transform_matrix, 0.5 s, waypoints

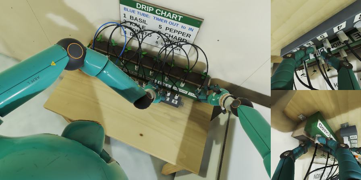R 605 -307 816, 54 46 -70, -79 57 -23, 22, tips 0 -19 145, 12 14 145, -12 27 147. L 537 -109 786, 68 -16 -72, 49 82 29, 23, tips 0 21 145, 12 -13 144, -12 -25 146. Base. Camera 91 -140 1567, 45 15 -88, 38 -92 3
right matrix: -0.291 -0.788 0.542 0.605 -0.679 0.570 0.463 -0.307 -0.674 -0.233 -0.701 0.816; gripper: 0.022; thumb: 0.000 -0.019 0.145; index: 0.012 0.014 0.145; middle: -0.012 0.027 0.147
left matrix: -0.543 0.492 0.681 0.537 0.548 0.822 -0.157 -0.109 -0.637 0.288 -0.715 0.786; gripper: 0.023; thumb: 0.000 0.021 0.145; index: 0.012 -0.013 0.144; middle: -0.012 -0.025 0.146
base: 0.000 0.000 0.000

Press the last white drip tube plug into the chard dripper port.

right matrix: -0.279 -0.849 0.449 0.555 -0.790 0.469 0.395 -0.328 -0.545 -0.244 -0.802 0.880; gripper: 0.034; thumb: 0.000 -0.026 0.146; index: 0.012 0.025 0.146; middle: -0.012 0.026 0.147
left matrix: -0.544 0.610 0.576 0.489 0.677 0.725 -0.128 -0.093 -0.496 0.321 -0.807 0.838; gripper: 0.036; thumb: 0.000 0.028 0.145; index: 0.012 -0.024 0.146; middle: -0.012 -0.026 0.146
